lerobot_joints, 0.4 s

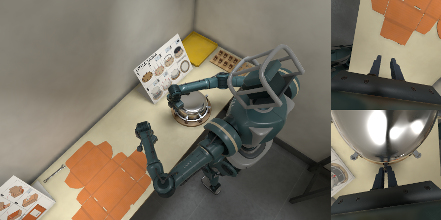R joints 62 -19 -69 58 51 -99 161, 431 158 103, 0 0 -100, -100 4 0, 10. L joints 78 92 -85 115 87 -84 131, 339 441 165, 0 1 -100, 95 30 0, 26. Torso joints 474. Base. Camera -118 605 1381, 40 -27 -88, -65 -76 -6
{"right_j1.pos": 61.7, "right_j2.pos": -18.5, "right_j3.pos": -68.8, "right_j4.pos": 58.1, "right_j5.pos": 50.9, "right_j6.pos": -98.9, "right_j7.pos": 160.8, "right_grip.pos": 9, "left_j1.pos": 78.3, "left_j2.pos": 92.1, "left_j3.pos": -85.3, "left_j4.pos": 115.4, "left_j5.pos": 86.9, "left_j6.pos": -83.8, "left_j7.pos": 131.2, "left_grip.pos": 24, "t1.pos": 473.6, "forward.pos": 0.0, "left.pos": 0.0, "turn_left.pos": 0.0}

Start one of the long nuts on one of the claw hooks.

{"right_j1.pos": 61.6, "right_j2.pos": -18.5, "right_j3.pos": -68.8, "right_j4.pos": 58.0, "right_j5.pos": 50.8, "right_j6.pos": -98.8, "right_j7.pos": 160.7, "right_grip.pos": 23, "left_j1.pos": 78.3, "left_j2.pos": 92.1, "left_j3.pos": -85.3, "left_j4.pos": 115.4, "left_j5.pos": 86.9, "left_j6.pos": -83.8, "left_j7.pos": 131.2, "left_grip.pos": 24, "t1.pos": 473.6, "forward.pos": 0.0, "left.pos": 0.1, "turn_left.pos": 0.0}
